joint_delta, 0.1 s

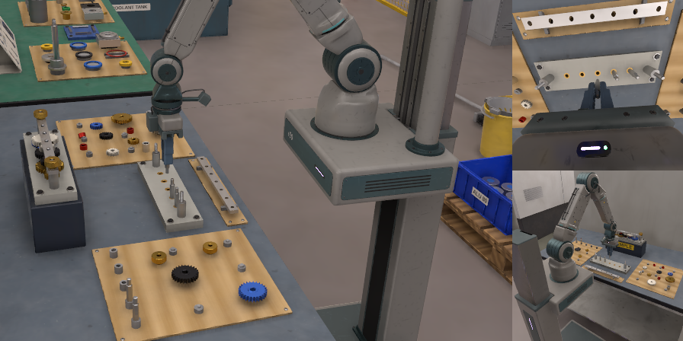R joints 3 33 -3 121 3 26 -11, 484 -41 98, 0 0 -100, -5 100 0, 9. Torso joints 580. Base. Camera 768 1485 870, -28 -84 -46, -96 29 5

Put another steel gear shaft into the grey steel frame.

R505538505500503461496491 B500500500
